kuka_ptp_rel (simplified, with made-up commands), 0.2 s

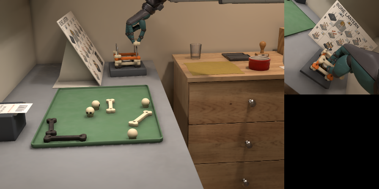R joints 27 87 240 34 -70 -68, 777 -252 148, 1 0 -100, 83 55 1, 9, tips 14 35 122, 23 60 122, 6 59 123, -8 29 64, -17 31 57. Torso joints 709. Base. Camera 110 1231 431, 38 -87 -31, -92 -39 -2

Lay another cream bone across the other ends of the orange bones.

PTP_REL {A1 0.00, A2 -0.43, A3 -0.3, A4 0.09, A5 0.36, A6 -0.26}
GRIP(0.0)
